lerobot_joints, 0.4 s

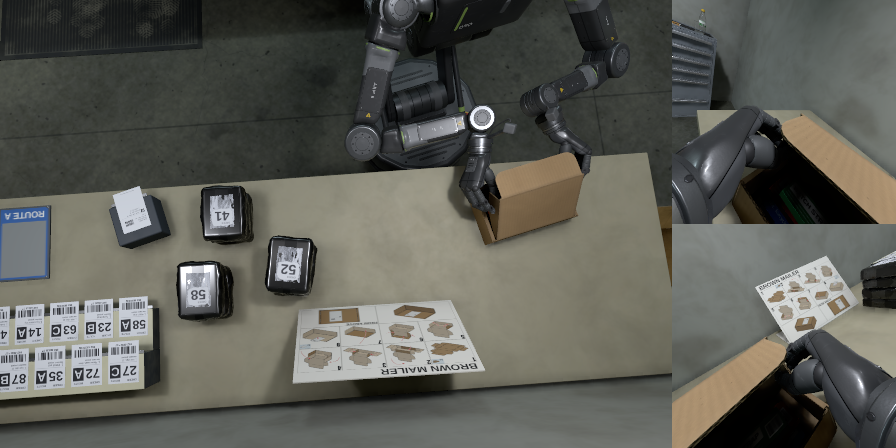R joints 58 31 -74 121 -16 -102 145, 534 -107 125, 84 31 -45, 43 -88 19, 2, tips 15 41 124, 22 61 127, 4 54 126, -13 46 121, -28 50 109. L joints 47 27 -62 121 -23 -98 134, 534 104 127, 84 -32 -45, -44 -88 -19, 1, tips 15 -43 124, 22 -62 127, 4 -55 126, -12 -48 121, -28 -51 109. Torso joints 266. Base. Camera 640 -563 1339, -15 4 -99, 30 95 0
{"right_j1.pos": 57.8, "right_j2.pos": 30.7, "right_j3.pos": -74.4, "right_j4.pos": 120.7, "right_j5.pos": -16.3, "right_j6.pos": -102.3, "right_j7.pos": 145.4, "right_grip.pos": 2, "right_thumb_x.pos": 15.4, "right_thumb_y.pos": 41.2, "right_thumb_z.pos": 123.8, "right_index_x.pos": 22.3, "right_index_y.pos": 61.4, "right_index_z.pos": 127.1, "right_middle_x.pos": 4.0, "right_middle_y.pos": 54.4, "right_middle_z.pos": 125.8, "right_ring_x.pos": -12.5, "right_ring_y.pos": 46.4, "right_ring_z.pos": 120.8, "right_little_x.pos": -27.7, "right_little_y.pos": 50.4, "right_little_z.pos": 109.0, "left_j1.pos": 47.2, "left_j2.pos": 26.9, "left_j3.pos": -62.3, "left_j4.pos": 121.0, "left_j5.pos": -23.2, "left_j6.pos": -98.4, "left_j7.pos": 134.5, "left_grip.pos": 1, "left_thumb_x.pos": 15.5, "left_thumb_y.pos": -42.8, "left_thumb_z.pos": 123.9, "left_index_x.pos": 21.7, "left_index_y.pos": -61.7, "left_index_z.pos": 126.9, "left_middle_x.pos": 4.0, "left_middle_y.pos": -55.5, "left_middle_z.pos": 125.9, "left_ring_x.pos": -12.2, "left_ring_y.pos": -48.1, "left_ring_z.pos": 121.0, "left_little_x.pos": -27.9, "left_little_y.pos": -51.2, "left_little_z.pos": 109.2, "t1.pos": 266.2, "forward.pos": 0.0, "left.pos": 0.0, "turn_left.pos": 0.0}

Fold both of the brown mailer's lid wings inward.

{"right_j1.pos": 57.9, "right_j2.pos": 30.8, "right_j3.pos": -74.2, "right_j4.pos": 120.5, "right_j5.pos": -14.5, "right_j6.pos": -100.7, "right_j7.pos": 144.7, "right_grip.pos": 0, "right_thumb_x.pos": 13.0, "right_thumb_y.pos": 51.6, "right_thumb_z.pos": 120.4, "right_index_x.pos": 20.7, "right_index_y.pos": 45.7, "right_index_z.pos": 122.0, "right_middle_x.pos": 4.9, "right_middle_y.pos": 45.4, "right_middle_z.pos": 120.9, "right_ring_x.pos": -12.5, "right_ring_y.pos": 46.4, "right_ring_z.pos": 120.8, "right_little_x.pos": -27.8, "right_little_y.pos": 49.9, "right_little_z.pos": 108.9, "left_j1.pos": 47.2, "left_j2.pos": 27.1, "left_j3.pos": -62.2, "left_j4.pos": 120.8, "left_j5.pos": -21.3, "left_j6.pos": -97.1, "left_j7.pos": 133.7, "left_grip.pos": 0, "left_thumb_x.pos": 14.9, "left_thumb_y.pos": -43.8, "left_thumb_z.pos": 123.4, "left_index_x.pos": 21.7, "left_index_y.pos": -60.3, "left_index_z.pos": 126.4, "left_middle_x.pos": 4.0, "left_middle_y.pos": -55.5, "left_middle_z.pos": 125.4, "left_ring_x.pos": -12.2, "left_ring_y.pos": -48.0, "left_ring_z.pos": 121.0, "left_little_x.pos": -27.8, "left_little_y.pos": -51.2, "left_little_z.pos": 109.3, "t1.pos": 265.9, "forward.pos": 0.0, "left.pos": 0.0, "turn_left.pos": 0.0}
